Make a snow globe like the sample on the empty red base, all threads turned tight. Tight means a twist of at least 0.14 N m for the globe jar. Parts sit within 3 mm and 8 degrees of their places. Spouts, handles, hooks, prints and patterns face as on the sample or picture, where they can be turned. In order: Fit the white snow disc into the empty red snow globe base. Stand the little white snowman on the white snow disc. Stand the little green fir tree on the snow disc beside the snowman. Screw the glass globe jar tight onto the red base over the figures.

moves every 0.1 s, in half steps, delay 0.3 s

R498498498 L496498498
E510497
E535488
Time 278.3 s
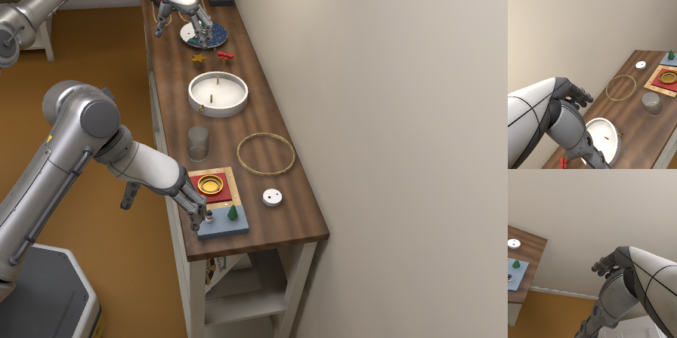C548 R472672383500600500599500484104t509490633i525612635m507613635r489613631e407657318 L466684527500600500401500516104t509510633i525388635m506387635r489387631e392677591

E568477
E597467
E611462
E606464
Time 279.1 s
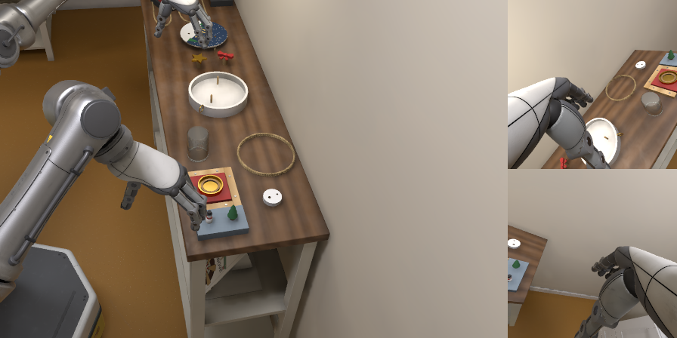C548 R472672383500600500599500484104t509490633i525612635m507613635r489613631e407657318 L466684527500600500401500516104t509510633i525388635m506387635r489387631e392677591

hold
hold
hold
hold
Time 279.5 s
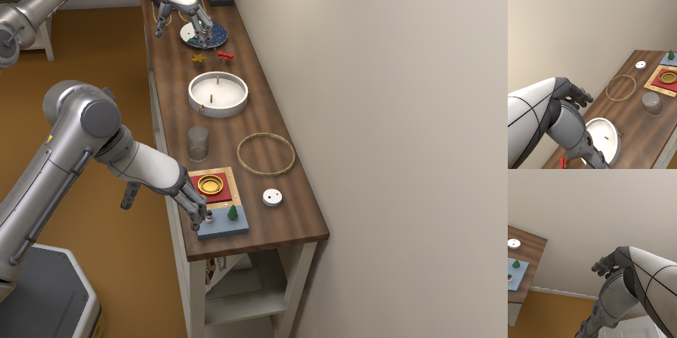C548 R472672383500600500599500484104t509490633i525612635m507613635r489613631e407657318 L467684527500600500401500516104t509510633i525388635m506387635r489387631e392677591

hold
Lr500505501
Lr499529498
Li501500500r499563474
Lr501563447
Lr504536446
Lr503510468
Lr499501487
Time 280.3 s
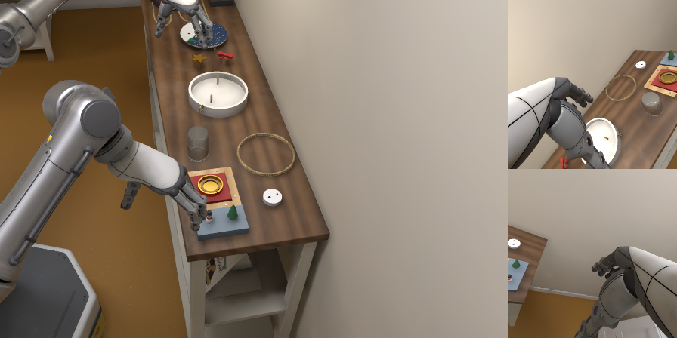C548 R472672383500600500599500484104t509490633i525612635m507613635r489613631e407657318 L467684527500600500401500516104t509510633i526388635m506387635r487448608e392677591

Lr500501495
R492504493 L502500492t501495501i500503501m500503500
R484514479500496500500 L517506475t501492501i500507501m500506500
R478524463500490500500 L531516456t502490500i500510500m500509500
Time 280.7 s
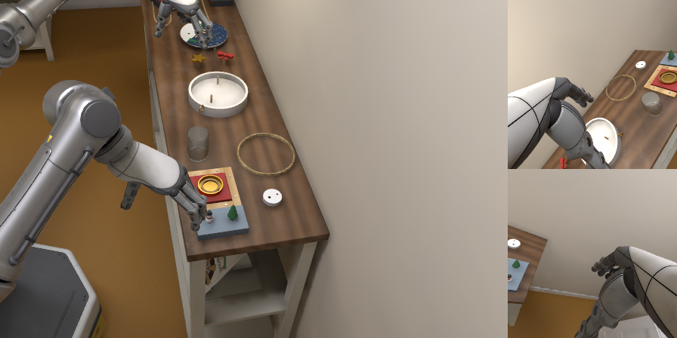C548 R472672383500600500599500484104t509490633i525612635m507613635r489613631e407657318 L467684527500600500401500516104t509510633i526388635m506387635r489457573e392677591

R471536448501482498500 L546522439t502490500i500510500m500511500e576520466
R466546440500478500500 L557528427t502490500i500509499m500511500e597540451
R463554436502474501500 L562530418501498498500t502490500i500509500m500511500
R463556441502472501500 L566532416t501495500i500510500m500511500
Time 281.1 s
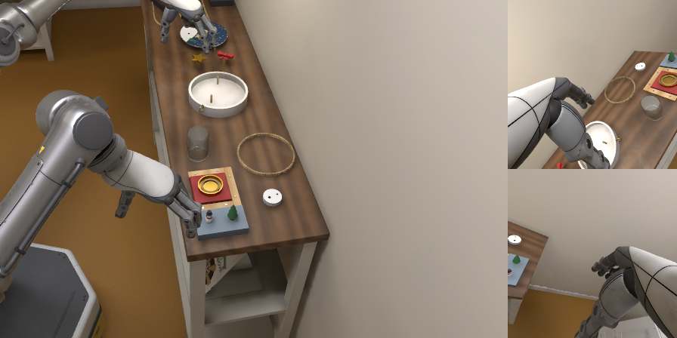C548 R469676378500600500599500490104t509490633i525612635m507613635r489613631e400661310 L472686520499600500401499516089t510501634i526397636m506395635r489457572e402677586

R466556447500474500500 L566532416499498497500t501496500i500505500m500505500
R472554460500480500500 L565534418t500501500i500499500m501500500
R482550475502486501500 L565534418498498499500t500491500i500503500m500503500r500499499
R489538487502492501500 L567534419t500500501i500501500m500501500
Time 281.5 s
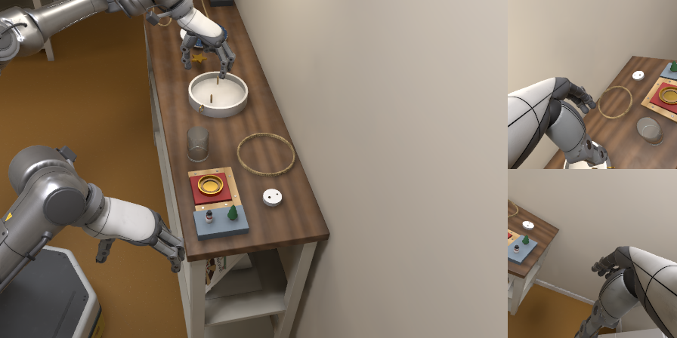C548 R462689365500600500600500509104t509490633i525612635m507613635r489613631e383670298 L487693503499600500401499515066t512491634i526408636m506409635r489457572e423686572

R494520494 L567534419499498497500t500498500i500503500m500502500
L567534419t500501500
L567534419499498497500
L566536421
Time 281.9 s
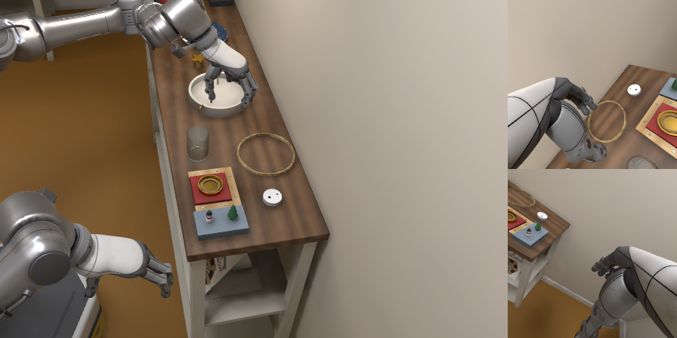C548 R459699360500600500598500519104t509490633i525612635m507613635r489613631e376674295 L502701485499600500401499514061t512487634i526410636m507410635r489456571e438691555

L563542421499498497500
L559554428
R499498502 L552568440499498497500
L539576454
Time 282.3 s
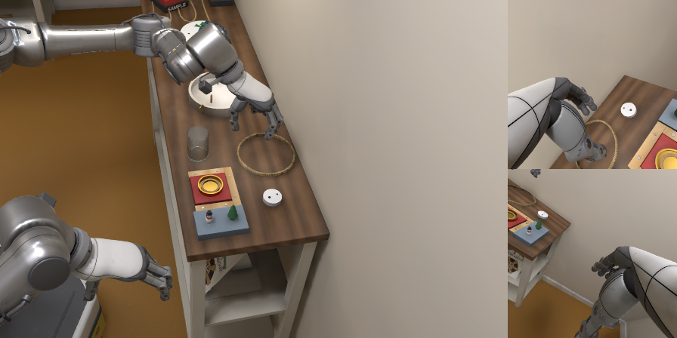C548 R459699360500600500598500519104t509490633i525612635m507613635r489613631e376673295 L517709466499600501401499513061t512487634i526410636m507410635r489456571e447695535

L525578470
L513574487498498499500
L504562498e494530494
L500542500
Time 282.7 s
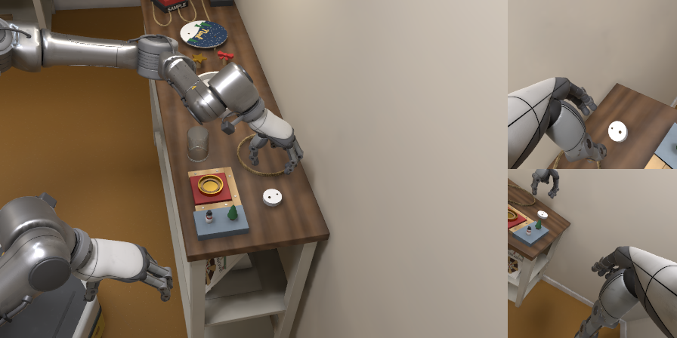C548 R459699360500600500598500519104t509490633i525612635m507613635r489613631e376674295 L528725453500600501401499512061t512487634i526411636m507410635r489456571e450701523

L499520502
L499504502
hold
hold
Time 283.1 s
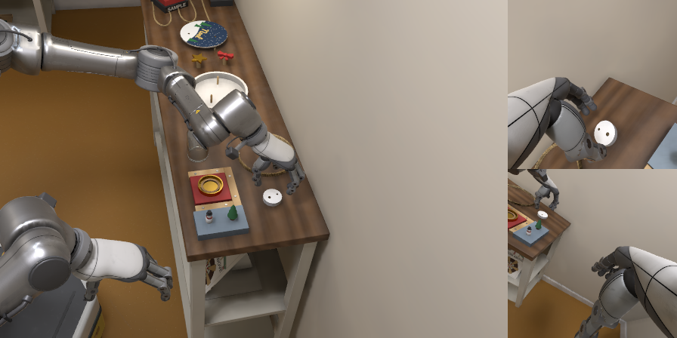C548 R459699360500600500598500519104t509490633i525612635m507613635r489613631e376674295 L528735452499600501401499511061t512487634i526411636m507410635r489456571e449706523

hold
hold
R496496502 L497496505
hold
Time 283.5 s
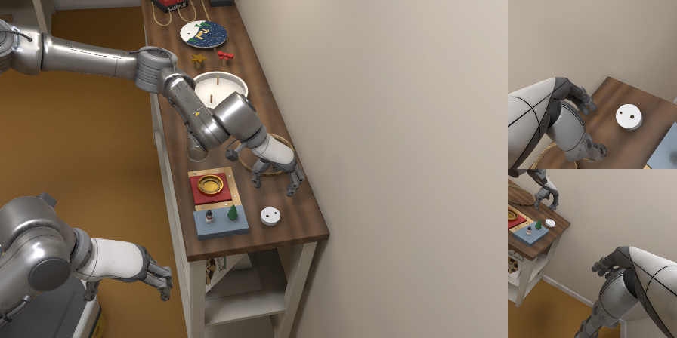C548 R459699360500600500598500519104t509490633i525612635m507613635r489613631e376674295 L529735452500600500401500511061t512487634i526411636m507410635r489456571e449706523

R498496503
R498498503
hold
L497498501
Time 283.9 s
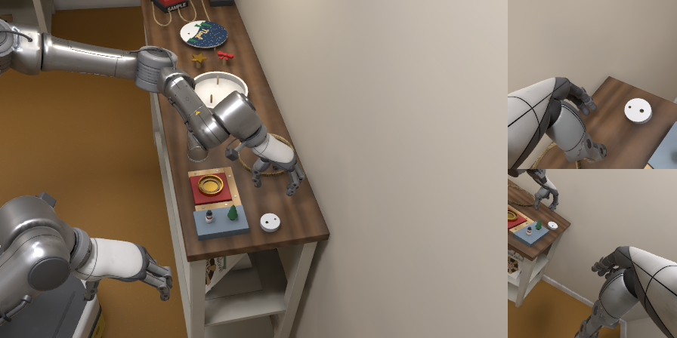C548 R459698360500600500598500519104t509490633i525612635m507613635r489613631e376674295 L528735452500600500401500511061t512487634i526411636m507410635r489456571e449706523

L495496488
L495494469
L495494453
L495496441
L493500442
